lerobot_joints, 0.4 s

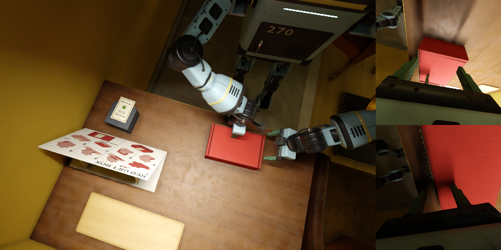R joints 102 26 -122 102 83 -59 -11, 419 -124 85, 4 0 -100, 100 -1 4, 60. L joints 102 20 -118 85 -68 43 -39, 482 22 132, -1 -41 -91, 100 -3 0, 96. Torso joints 510. Base. Camera 735 -281 1074, -28 -5 -96, -19 98 0
{"right_j1.pos": 102.0, "right_j2.pos": 25.6, "right_j3.pos": -121.9, "right_j4.pos": 102.1, "right_j5.pos": 83.2, "right_j6.pos": -59.2, "right_j7.pos": -11.0, "right_grip.pos": 55, "left_j1.pos": 102.5, "left_j2.pos": 19.9, "left_j3.pos": -117.9, "left_j4.pos": 85.3, "left_j5.pos": -68.0, "left_j6.pos": 43.3, "left_j7.pos": -38.6, "left_grip.pos": 87, "t1.pos": 510.3, "forward.pos": 0.0, "left.pos": 0.0, "turn_left.pos": 0.0}

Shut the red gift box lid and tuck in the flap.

{"right_j1.pos": 108.9, "right_j2.pos": 36.1, "right_j3.pos": -124.9, "right_j4.pos": 116.5, "right_j5.pos": 71.8, "right_j6.pos": -60.1, "right_j7.pos": -2.7, "right_grip.pos": 44, "left_j1.pos": 103.5, "left_j2.pos": 12.0, "left_j3.pos": -114.4, "left_j4.pos": 72.6, "left_j5.pos": -64.0, "left_j6.pos": 52.4, "left_j7.pos": -42.1, "left_grip.pos": 46, "t1.pos": 509.4, "forward.pos": 0.0, "left.pos": -0.1, "turn_left.pos": 0.0}
